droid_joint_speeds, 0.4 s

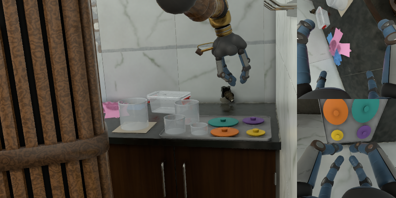R joints -23 -45 63 114 26 -78 41, 175 -710 220, 6 -28 -96, 32 -90 29, 32, tips 0 -27 178, 24 0 178, 0 24 178, -24 0 178. L joints 27 7 -19 99 51 -103 -18, 584 114 293, 4 -73 -68, -91 26 -32, 195, tips 0 110 179, 110 0 179, 0 -110 179, -110 0 179. Torso joints 740. Base. Camera -1054 -153 456, 96 -16 -21, -18 -98 -8

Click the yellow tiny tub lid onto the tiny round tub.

[-0.02, 0.02, 0.02, -0.19, -0.01, 0.14, -0.08, 0.83, 0.000, 0.005, 0.000, 0.004, 0.000, 0.001, 0.000, 0.004, 0.001, -0.005, 0.000, 0.002, 0.00, 0.00, 0.00, 0.00, 0.00, 0.00, 0.00, 0.00, 0.000, 0.000, 0.000, 0.000, 0.000, 0.000, 0.000, 0.000, 0.000, 0.000, 0.000, 0.000, 0.000, 0.000, 0.000, 0.000]
